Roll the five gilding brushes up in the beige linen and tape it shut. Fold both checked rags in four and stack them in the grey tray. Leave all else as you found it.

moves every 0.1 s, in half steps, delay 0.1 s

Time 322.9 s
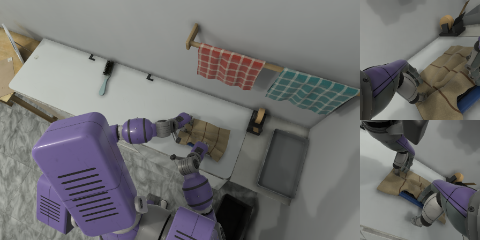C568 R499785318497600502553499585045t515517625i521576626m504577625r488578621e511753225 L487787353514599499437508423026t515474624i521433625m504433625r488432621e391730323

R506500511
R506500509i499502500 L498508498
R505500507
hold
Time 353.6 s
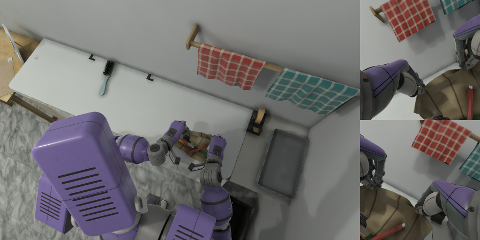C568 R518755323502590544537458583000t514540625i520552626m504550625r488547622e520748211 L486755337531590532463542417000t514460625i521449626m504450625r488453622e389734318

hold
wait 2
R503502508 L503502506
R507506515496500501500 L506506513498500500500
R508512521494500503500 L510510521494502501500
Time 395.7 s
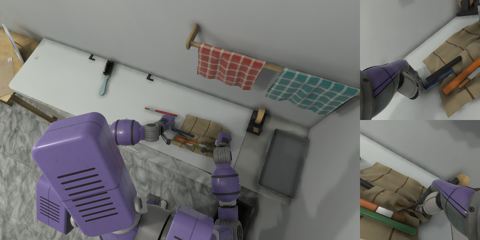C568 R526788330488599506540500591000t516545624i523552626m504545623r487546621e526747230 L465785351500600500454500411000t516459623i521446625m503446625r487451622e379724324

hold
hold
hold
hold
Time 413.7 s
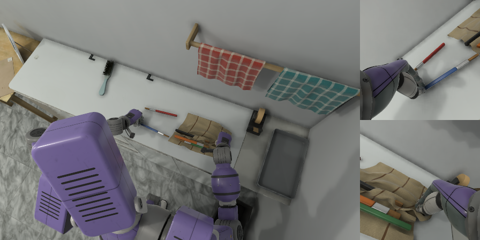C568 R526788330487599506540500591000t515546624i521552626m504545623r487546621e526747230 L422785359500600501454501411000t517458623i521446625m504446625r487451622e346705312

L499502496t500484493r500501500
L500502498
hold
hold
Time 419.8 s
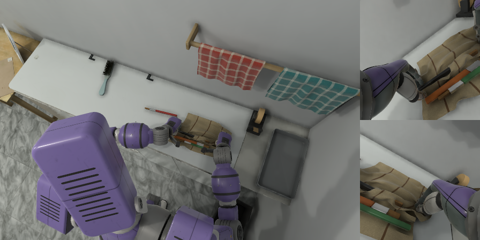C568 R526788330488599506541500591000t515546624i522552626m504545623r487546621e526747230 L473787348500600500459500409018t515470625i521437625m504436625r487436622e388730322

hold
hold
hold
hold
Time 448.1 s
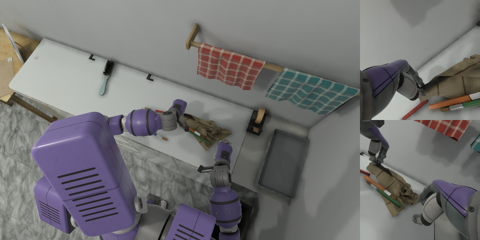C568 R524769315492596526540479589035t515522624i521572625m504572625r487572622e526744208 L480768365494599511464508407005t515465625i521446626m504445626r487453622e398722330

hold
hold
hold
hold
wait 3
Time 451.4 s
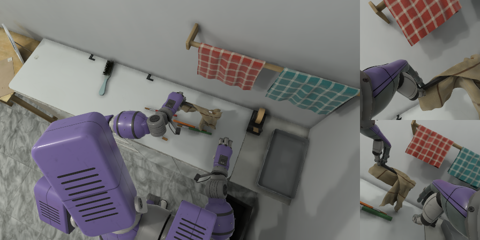C568 R525754317507581558534444575035t515522624i521572625m504572625r487572622e515745197 L484741367522589540464546419005t515465625i521446626m504445626r487453622e388719330

hold
hold
hold
hold
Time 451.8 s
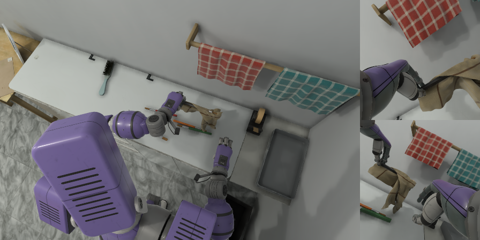C568 R525754317507581559534443575035t515522624i521572625m504572625r487572622e515745197 L484740367523588541464547419005t515465625i521446626m504445626r487453622e388719330

hold
hold
hold
hold
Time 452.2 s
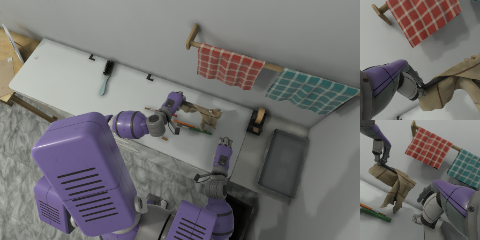C568 R525754317507581559534443575035t515522624i521572625m504572625r487572622e515745197 L484740367523588541464547419005t515465625i521446626m504445626r487453622e388719330

hold
hold
hold
hold
hold
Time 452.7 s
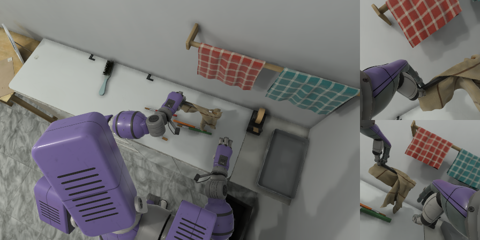C568 R525754317507581559534443575035t515522624i521572625m504572625r487572622e515745197 L484740367523588541464547419005t515465625i521446626m504445626r487453622e388719330

hold
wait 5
R507502503499498506500t500498500i500503500m500502500r500503500
R513504506496496511500
R520506511495492515500t500498500m500502500r500502500
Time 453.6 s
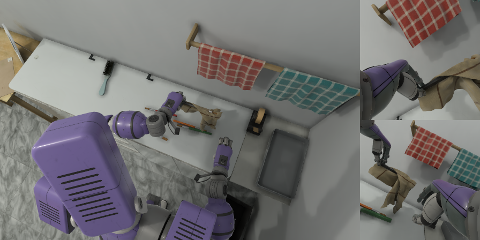C568 R525754317504581558534444575037t515521624i521573625m504573625r487574622e519744198 L483740367523588541464547419005t515465625i521446626m504445626r487453622e388719330

R525508514494490521500
R523510516492490524500
R521510519492490524500
R520510519492490524500
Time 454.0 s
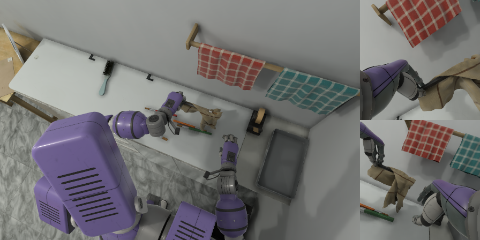C568 R529756321487584553537454581040t515520624i521575625m504574625r487575622e534737202 L484740367523588541464547419005t515465625i521446626m504445626r487453622e388719330

R518512519492492522500
R516512522492492524500
R512514524494492523500e550464532
R511516529496494523500e541472536
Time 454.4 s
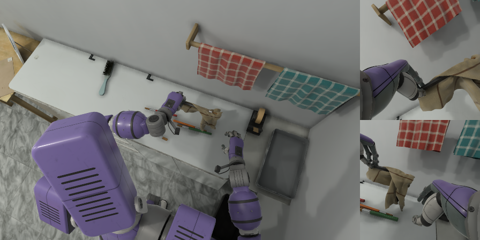C568 R532759325469583547538466586040t515520624i521575625m504574625r487575622e545730208 L484740367523588541464547419005t515465625i521446626m504445626r487453622e388719330

R510518533496494523500e529482540
R506520533494496523500e522488543
R502520534496496523500
R498520533496496523500
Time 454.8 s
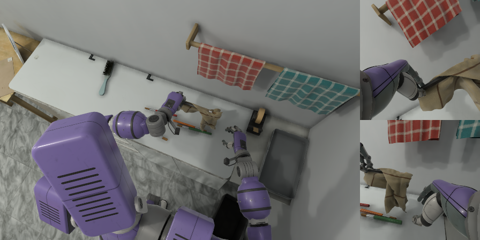C568 R533763332453577542540477589040t515520624i521575625m504574625r487575622e550727217 L484740367523588541464547419005t515465625i521446626m504445626r487453622e388719330

R495518529496496523500
R486516527497496519500
R480516524498498511500
R473514521499500504500
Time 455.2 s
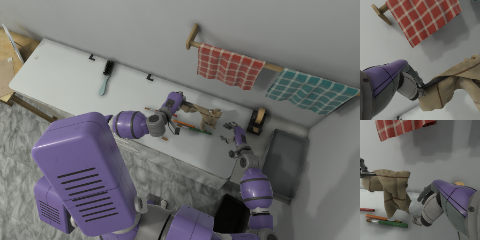C568 R531767339440570538540485590040t515520624i521575625m504574625r487575622e550728225 L484740367523588541464547419005t515465625i521446626m504445626r487453622e388719330

R469512520
R469508520500500500500
R469506518
R472504515
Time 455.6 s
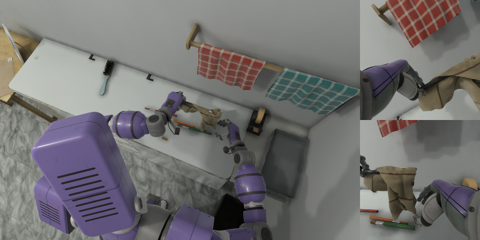C568 R525769342439570538540486590040t515520624i521575625m504574625r487575622e547731228 L484740367523588541464547419005t515465625i521446626m504445626r487453622e388719330

R481502509
R491500506
hold
hold
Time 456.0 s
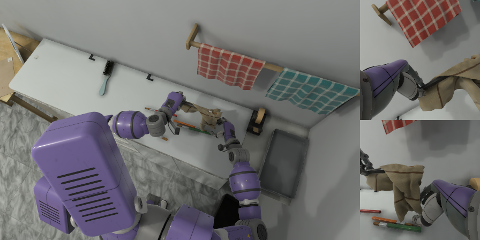C568 R520770345439570538540486590040t515520624i521575625m504574625r487575622e544734230 L484740367523588541464547419005t515465625i521446626m504445626r487453622e388719330

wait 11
Rt500501500r500499500
R498498500t500505500i500496500m500495500r500494500
R496498501
R494498501t500504500i500496500m500495500r500494500
R494498503t500504500i500496500m500495500r500494500
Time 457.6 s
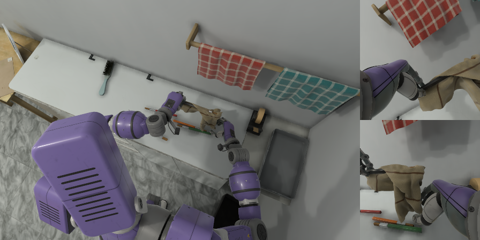C568 R520769345439570538540486590032t515524624i521571625m504570625r487570622e544734230 L484740367523588541464547419005t515465625i521446626m504445626r487453622e388719330

R494498503i500496500m500495500r500494500
R496498503t500503500i500496500m500495500r500494500
Rt500504500i500496500m500495500r500494500
Rt500504500i500496500m500495500r500494500
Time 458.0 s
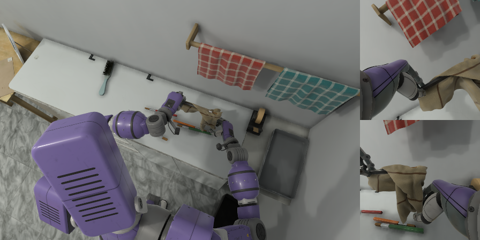C568 R519769345439570538540486590024t515527624i521567625m504565625r487563622e544735231 L484740367523588541464547419005t515465625i521446626m504445626r487453622e388719330

Rt500504500i500496500m500495500r500494500
Rt500504500i500496500m500495500r500494500
Rt500504500i500496500m500495500r500494500
Rt500504500i500496500m500495500r500494500
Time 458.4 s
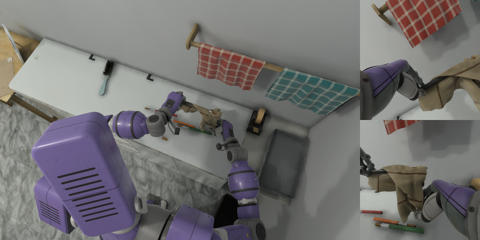C568 R519769345439570538540486590012t515532624i521561625m504558625r487555622e544735231 L484740367523588541464547419005t515465625i521446626m504445626r487453622e388719330

Rt500504500i500496500m500495500r500494499
Rt500504500i500496500m500495500r500495499
Rt500504500i500495500m500495500
Rt500505500i500495500m500494500
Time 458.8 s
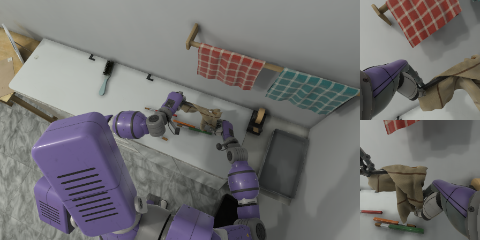C568 R519769345439570538540486590002t516537624i521557625m504552626r487548621e544735231 L484740367523588541464547419005t515465625i521446626m504445626r487453622e388719330

Rt499505500i500495500
Rt499505500i500495500
Rt500506500i500494499
Rt500507499i499494498
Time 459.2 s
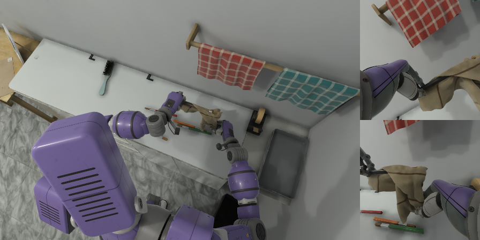C568 R519769345439570538540486590000t515539625i522552626m504548626r487547621e544735231 L484740367523588541464547419005t515465625i521446626m504445626r487453622e388719330

Rt500507497m501497498
Rt501515495i498491497m501495497
Rt502522491i498487495m501492496
Rt503524490i499486494m501492496
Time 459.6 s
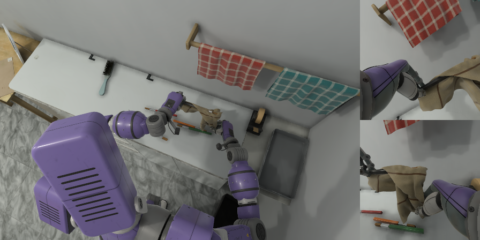C568 R519769345439570538540486590000t514540625i521551626m504548626r487547621e544735231 L484740367523588541464547419005t515465625i521446626m504445626r487453622e388719330

R506496497 L494502501
R511494492 L488506502
R514490487502500500500 L484508503498500500500e484492501
R518486487i495488495 L482508501496500501500
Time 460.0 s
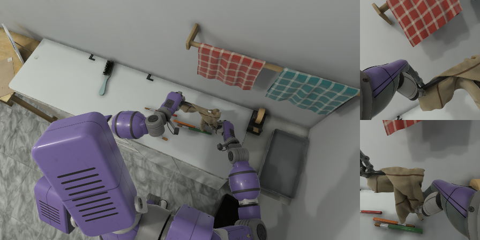C568 R520768345439570538540486590000t516542625i525550626m505548626r487547621e544734230 L482741367523588540464547419005t515465625i521446626m504445626r487453622e386719330

R520486484502500498500 L479508498496500503500
R518486485504500497500 L479512496494500503500
R518486485 L481512495
R518484485504500499500 L483512495496500501500
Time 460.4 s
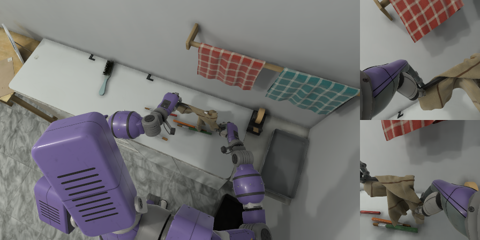C568 R524765341441570539540483590000t515542625i523550626m505548626r487547621e547731226 L478743366522590538464544418005t515465625i521446626m504445626r487453622e382717330

R517484483504500499500 L484510493496500501500
R515484483506500499500 L484510491496500503500
R515482483506500497500 L484512489496500503500
R515482483506500497500 L484512489496500501500
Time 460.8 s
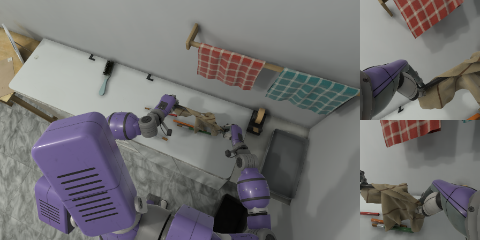C568 R528761338441569542540480589000t515542625i523550626m505548626r487547621e551727221 L474746364521591535463541416005t515465625i521446626m504445626r487453622e378718328

R515482483506500497500 L484510489496500501500
R513484483506500497500 L486510488
R510486486 L490510490498500500500
R508490490502498500500 L493506493
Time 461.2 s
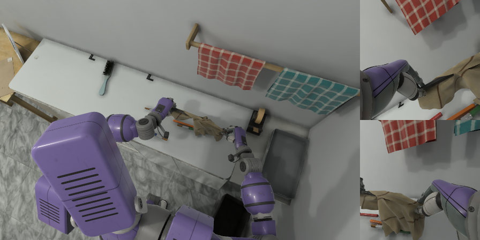C568 R531758335443569545540475588000t515542625i523550626m505548626r487547621e553724217 L471748362521592533463539416005t515465625i521446626m504445626r487453622e376718327

R505496495 L495502497
hold
hold
hold
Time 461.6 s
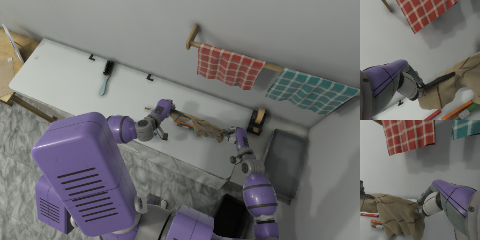C568 R532756333443568545539474589000t515542625i523550626m505548626r487547621e554722216 L470749361521592533462538416005t515465625i521446626m504445626r487453622e375718326

hold
hold
hold
hold
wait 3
